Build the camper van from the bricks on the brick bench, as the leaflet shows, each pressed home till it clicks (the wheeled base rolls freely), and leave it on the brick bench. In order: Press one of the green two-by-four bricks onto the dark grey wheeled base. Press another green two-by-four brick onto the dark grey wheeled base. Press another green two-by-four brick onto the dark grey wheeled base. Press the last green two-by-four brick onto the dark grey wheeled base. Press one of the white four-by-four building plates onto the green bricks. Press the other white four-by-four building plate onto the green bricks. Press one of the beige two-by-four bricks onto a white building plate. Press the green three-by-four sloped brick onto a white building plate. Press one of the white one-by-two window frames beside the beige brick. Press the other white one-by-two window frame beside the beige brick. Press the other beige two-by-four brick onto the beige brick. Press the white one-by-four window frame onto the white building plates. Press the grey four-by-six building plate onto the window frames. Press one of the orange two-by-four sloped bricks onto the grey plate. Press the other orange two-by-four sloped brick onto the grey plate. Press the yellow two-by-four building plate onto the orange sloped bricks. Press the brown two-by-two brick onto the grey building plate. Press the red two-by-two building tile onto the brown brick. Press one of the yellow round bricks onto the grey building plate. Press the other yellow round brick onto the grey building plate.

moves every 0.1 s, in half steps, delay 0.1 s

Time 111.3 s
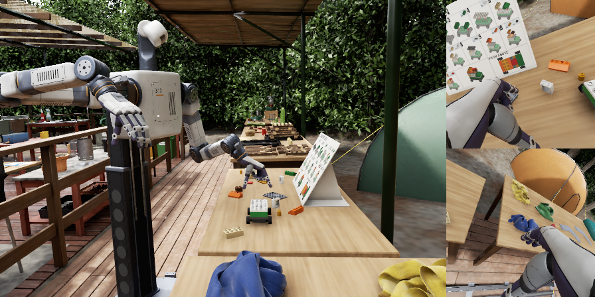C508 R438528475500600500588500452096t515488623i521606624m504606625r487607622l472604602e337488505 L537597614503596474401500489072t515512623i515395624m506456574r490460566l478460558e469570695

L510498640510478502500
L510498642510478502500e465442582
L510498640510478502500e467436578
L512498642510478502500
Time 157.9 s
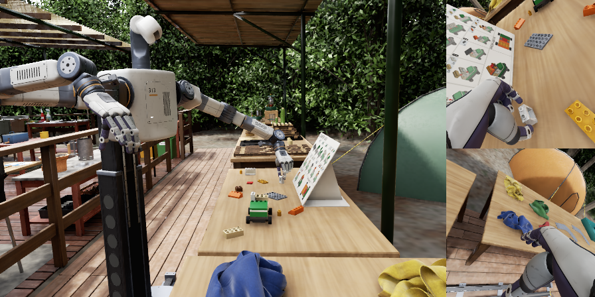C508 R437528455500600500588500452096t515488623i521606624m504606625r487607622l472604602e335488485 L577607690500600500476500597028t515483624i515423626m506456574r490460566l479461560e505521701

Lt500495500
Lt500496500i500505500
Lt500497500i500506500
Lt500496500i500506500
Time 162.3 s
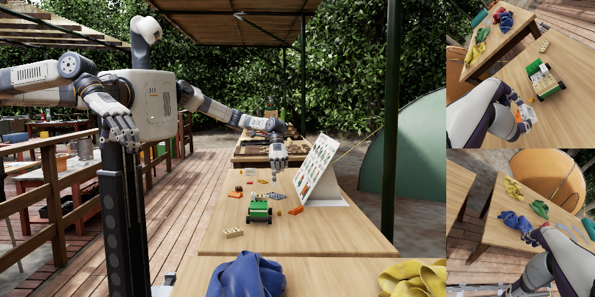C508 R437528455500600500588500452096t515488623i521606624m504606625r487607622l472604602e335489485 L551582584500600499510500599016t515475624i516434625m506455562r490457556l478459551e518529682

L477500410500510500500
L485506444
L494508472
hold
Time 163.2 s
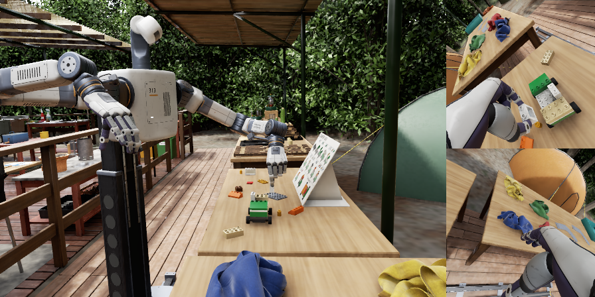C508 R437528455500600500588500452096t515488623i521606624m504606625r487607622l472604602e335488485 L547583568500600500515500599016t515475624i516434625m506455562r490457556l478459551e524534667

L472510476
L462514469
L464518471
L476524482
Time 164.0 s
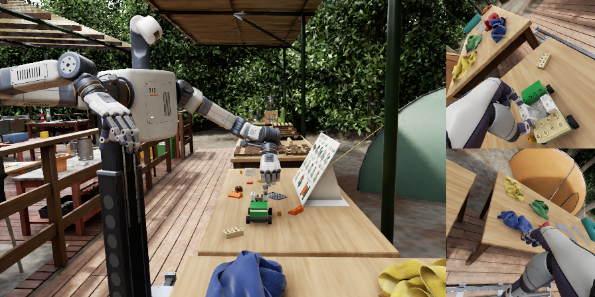C508 R437528455500600500588500452096t515488623i521606624m504606625r487607622l472604602e335488485 L540590562500600500514500599016t515475624i516434625m506455562r490457556l478459551e522539663

L500508504
L500504502
hold
hold
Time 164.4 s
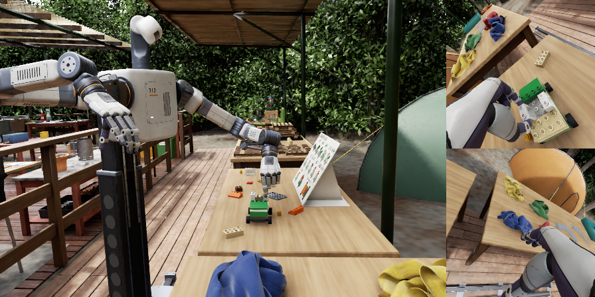C508 R437528455500600500588500452096t515488623i521606624m504606625r487607622l472604602e335488485 L540592563500600500514500599016t515475624i516434625m506455562r490457556l478459551e522539664

L500502500t502481495i502517495
L500504500t502480494i502518494
Li502519494
L500506500
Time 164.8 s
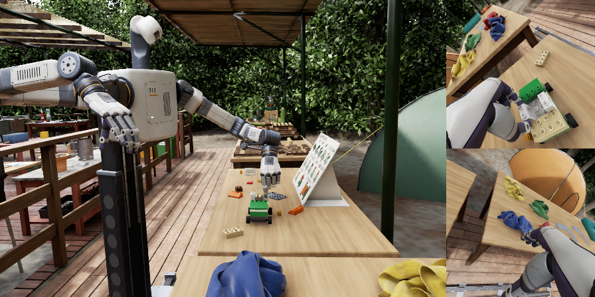C508 R437528455500600500588500452096t515488623i521606624m504606625r487607622l472604602e335488485 L540592563500600500514500599015t516475624i515434625m506455562r490457556l478459551e522539664

L500510500
L500512502
L500516502
L502518502
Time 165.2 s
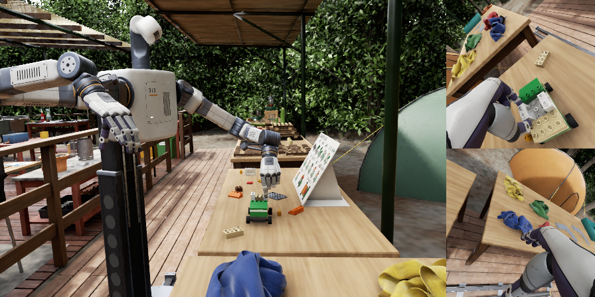C508 R437528455500600500588500452096t515488623i521606624m504606625r487607622l472604602e335488485 L540592563500600499514501599015t516474624i515434625m506455562r490457556l478459551e521540664

L502518502
hold
hold
L502510504t500483496i503519495
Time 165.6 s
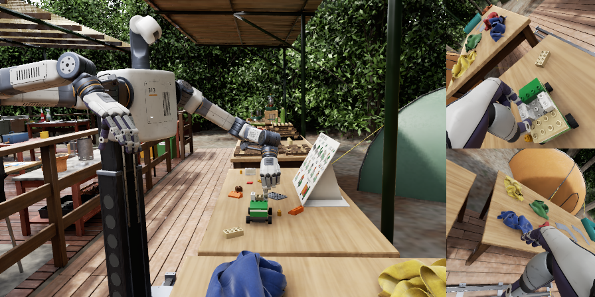C508 R437528455500600500588500452096t515488623i521606624m504606625r487607622l472604602e335488485 L540592562500600499514501599014t517474624i515433625m506455562r490457556l478459551e521540664

L500504504t500484496i503517495
Lt500485496
L502504502i503516496
Lt499486497
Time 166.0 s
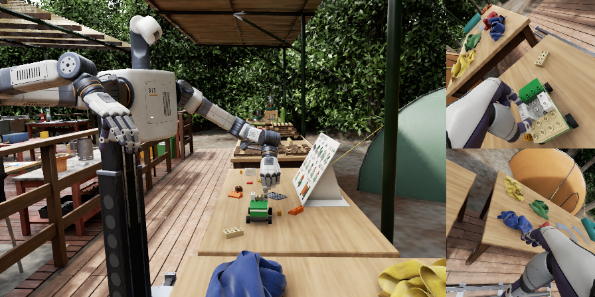C508 R437528455500600500588500452096t515488623i521606624m504606625r487607622l472604602e335489485 L540592563500600500514500599015t516474624i515433625m506455562r490457556l478459551e521540664

Li502515496
hold
hold
L500504500t502482495i503518494
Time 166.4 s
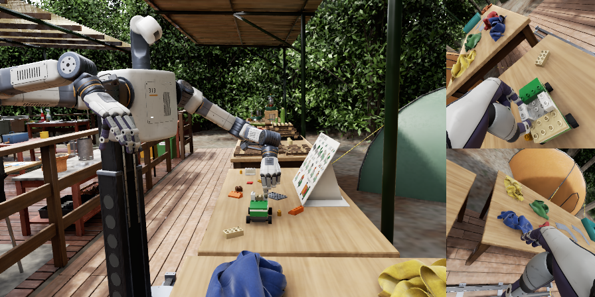C508 R437528455500600500588500452096t515488623i521606624m504606625r487607622l472604602e335488485 L540592563500600500514500599015t515475624i515434625m506455562r490457556l478459551e521540664

L500506500t502481495i503519494
L500510500
L500514502
L500516502
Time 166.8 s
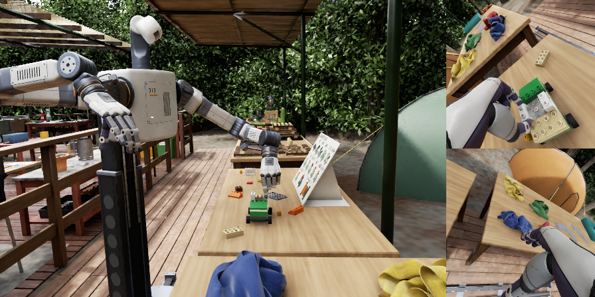C508 R437528455500600500588500452096t515488623i521606624m504606625r487607622l472604602e335488485 L540593563500600499514501599015t515475624i516434625m506455562r490457556l478459551e521540664

L500516502
L500518502
hold
hold
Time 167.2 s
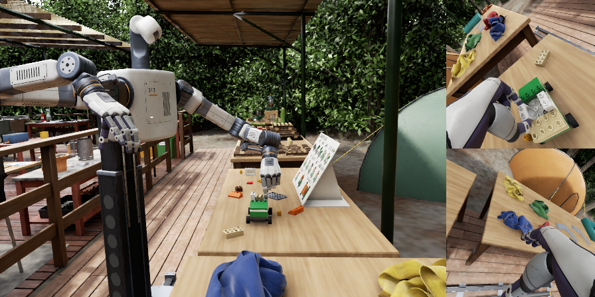C508 R437528455500600500588500452096t515488623i521606624m504606625r487607622l472604602e335488485 L540593562500600499514501599015t515474624i516434625m506455562r490457556l478459551e521540663

L500510504
L500504504t501483496i502517495
hold
Lt502485496i502515496
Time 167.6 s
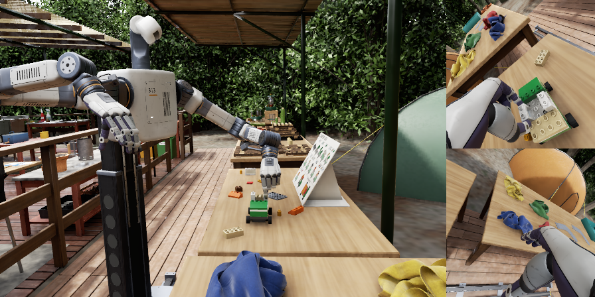C508 R437528455500600500588500452096t515488623i521606624m504606625r487607622l472604602e335488485 L540593563500600500514500599015t515475624i515434625m506455562r490457556l478459551e521540664

hold
hold
Lt502486497i502515496
hold
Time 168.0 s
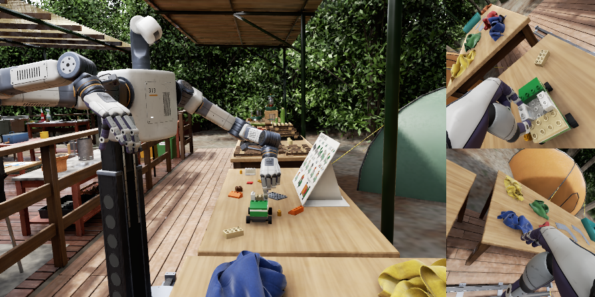C508 R437528455500600500588500452096t515488623i521606624m504606625r487607622l472604602e335488485 L540593563500600500515500599015t515475624i515434625m506455562r490457556l478459551e521540664

Li502514496
L500500500
hold
hold
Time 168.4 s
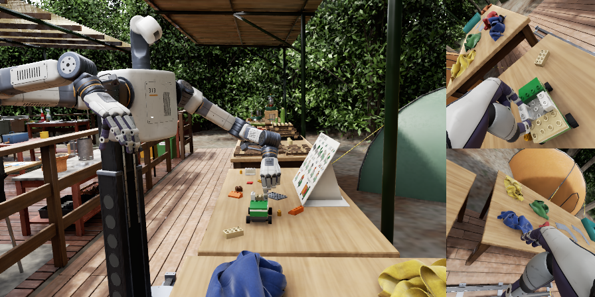C508 R437528455500600500588500452096t515488623i521606624m504606625r487607622l472604602e335488485 L540593563500600500515500599015t515475624i515434625m506455562r490457556l478459551e521540664

hold
Lt501491498i501509498
Lt500499500i500501500
Lt500502500i500498500
Lt500504500i500496500
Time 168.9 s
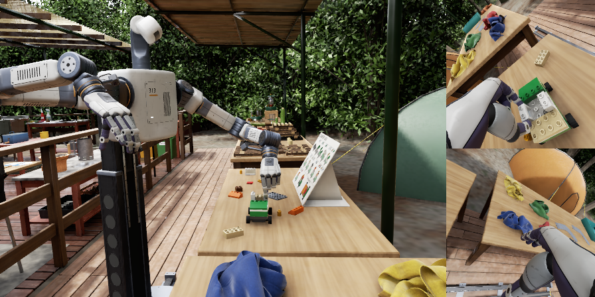C508 R437528455500600500588500452096t515488623i521606624m504606625r487607622l472604602e335488485 L540593563500600500515500599016t515475624i515433626m506455562r490457556l478459551e521540664

Lt500504500i500496500
hold
Lt500502500
hold
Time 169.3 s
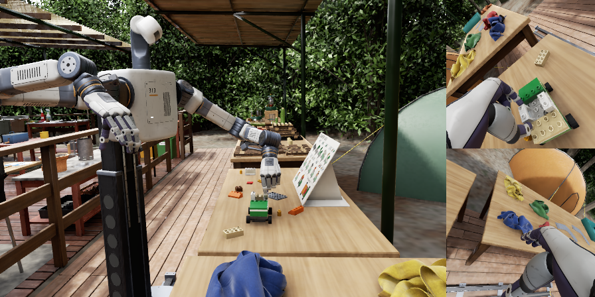C508 R437528455500600500588500452096t515488623i521606624m504606625r487607622l472604602e335488485 L540593563500600500515500599022t515479624i515429626m506455562r490457556l478459551e521540664

Lt500501500
hold
hold
L500496500
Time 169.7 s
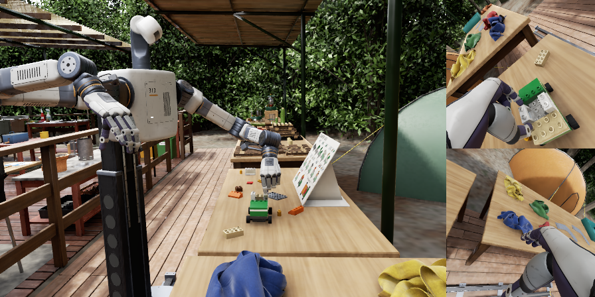C508 R437528455500600500588500452096t515488623i521606624m504606625r487607622l472604602e335488485 L540593563500600500514500599023t515480624i515428626m506455562r490457556l478459551e521540664

L500492502
L500482502t500499500i500498500m500501503r500501502l500501501
L500476504m500501506r500504504l500501504
L500472510m500500507r500501505l500501503
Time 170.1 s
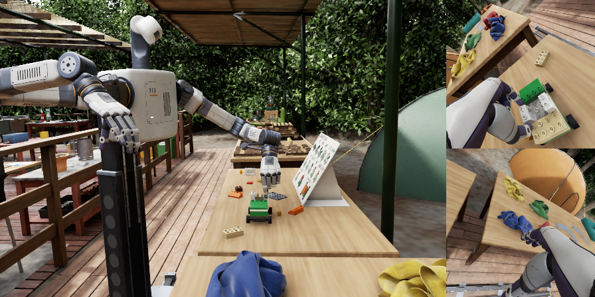C508 R437528455500600500588500452096t515488623i521606624m504606625r487607622l472604602e335488485 L540591563500600500514500599024t515480624i515428626m506455563r490457556l478459551e522539664

L500476514m500500506r500501503l501501505
L500486512m500500506r500499505l501501504
Ll501501504
hold
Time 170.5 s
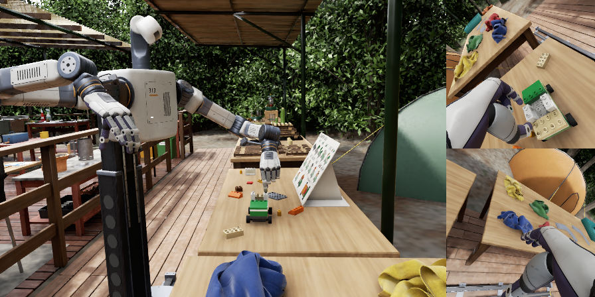C508 R437528455500600500588500452096t515488623i521606624m504606625r487607622l472604602e335488485 L540587565500600500514500599023t515480624i515426626m506456571r490459561l478460557e522537666

Lm500500502r500500502
Lt500497500i500505500r500501502l500500501
L500500506t500495500i500506500
L500500514i500506500
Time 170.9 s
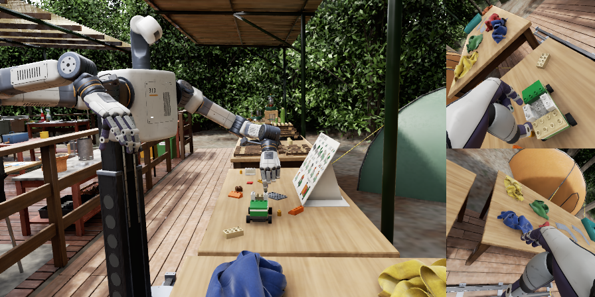C508 R437528455500600500588500452096t515488623i521606624m504606625r487607622l472604602e335488485 L540587565500600500515500599021t515478624i515428626m506456574r490459565l479461559e522537666

L500502516t500496500i500506499
L500504510t500497500
L500508502t500497500i500503500
L500508500i500502500
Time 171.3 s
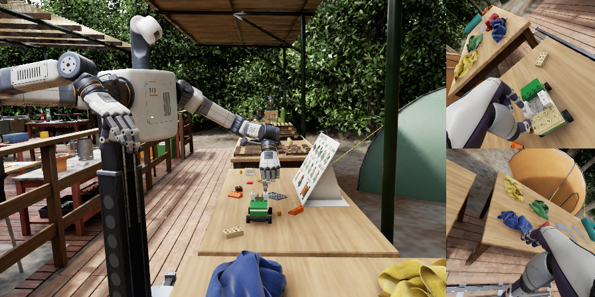C508 R437528455500600500588500452096t515488623i521606624m504606625r487607622l472604602e335488485 L540587567500600499514501599013t515474624i515435625m506456574r490460566l478461560e521537669

L500510498t501486496i502514496m500500498r500500498l501500498
L502510500t500497499i500504499m499500500r500501500l501500500
L500512500t501487496i502512496m500500498r500500498l500500498
L500510500t500506502i499492502m500500501r500500501l500500501
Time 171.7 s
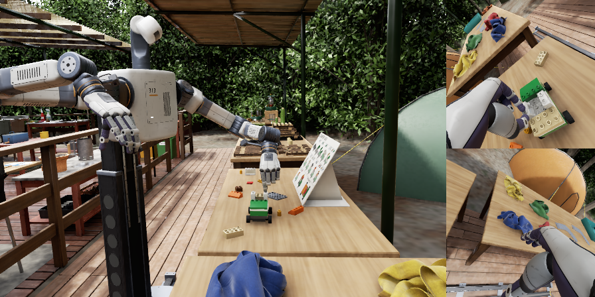C508 R437528455500600500588500452096t515488623i521606624m504606625r487607622l472604602e335488485 L540589567500600500514500599001t516466622i516443623m506456574r490460565l479461559e521538668

L500508500t499506502i498491502
Lt499509503i498486504
Lt499504501i498489503
Lt500501500i498491502
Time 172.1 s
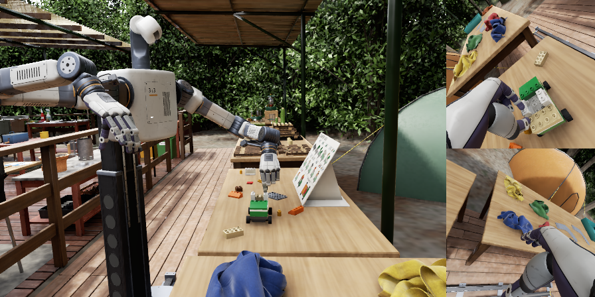C508 R437528455500600500588500452096t515488623i521606624m504606625r487607622l472604602e335488485 L540589567500600499515501599009t515471624i516438625m506456574r490460566l479461560e521538668

hold
L502508502i499494501
L502504502
L502500502i499496501
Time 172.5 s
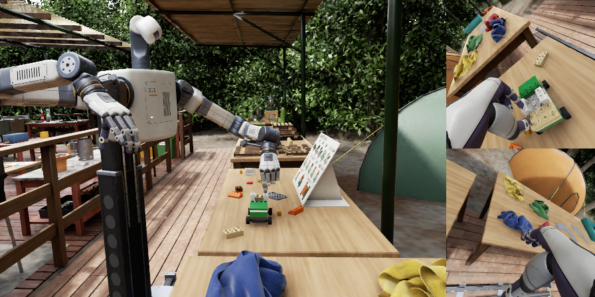C508 R437528455500600500588500452096t515488623i521606624m504606625r487607622l472604602e335488485 L540589567500600499515501599011t515471624i515433626m506456574r490460566l479461560e521538668

L502498502i499498501
L502496502
L502484502i500501500
L502472500i500502499
